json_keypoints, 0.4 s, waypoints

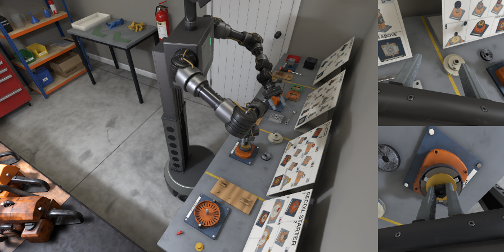R 422 -235 91, -1 1 -100, -87 -49 0, 18. L 582 42 173, 57 -59 -57, -72 -69 0, 66. Base. Camera 413 -1126 1100, -25 66 -71, 95 29 -6
{"right": {"points": [423.1, -235.9, 210.5, 438.9, -225.5, 90.5, 405.7, -244.3, 90.6]}, "left": {"points": [514.6, 113.3, 241.9, 551.1, 12.2, 173.3, 613.8, 71.7, 173.3]}, "base": [0.0, 0.0, 0.000]}

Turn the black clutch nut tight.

{"right": {"points": [422.7, -236.9, 210.3, 432.0, -239.9, 90.3, 413.6, -231.8, 90.3]}, "left": {"points": [514.9, 113.1, 241.7, 551.4, 12.0, 173.0, 614.1, 71.6, 173.1]}}
